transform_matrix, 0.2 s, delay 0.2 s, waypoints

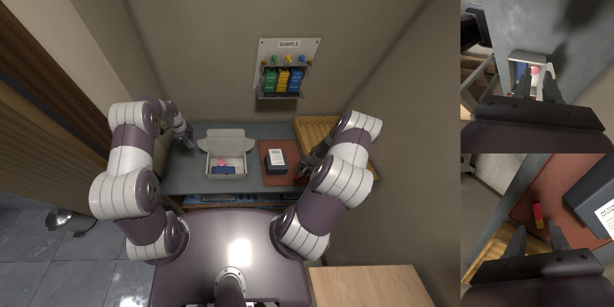R 397 -420 934, 12 -9 -99, 61 79 0, 46. L 504 188 1074, 2 -20 -98, 100 -2 2, 26. Base. Camera 13 -4 1710, 55 -1 -83, -2 -100 0
right matrix: -0.780 0.614 0.117 0.397 0.608 0.789 -0.086 -0.420 -0.145 0.004 -0.989 0.934; gripper: 0.046
left matrix: 0.025 1.000 0.017 0.504 0.980 -0.022 -0.198 0.188 -0.198 0.021 -0.980 1.074; gripper: 0.026
base: 0.000 0.000 0.000

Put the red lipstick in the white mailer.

right matrix: -0.787 0.605 0.117 0.397 0.599 0.796 -0.088 -0.421 -0.146 0.001 -0.989 0.913
left matrix: 0.012 1.000 0.011 0.504 0.980 -0.010 -0.200 0.188 -0.200 0.014 -0.980 1.074
base: -0.001 0.000 0.000
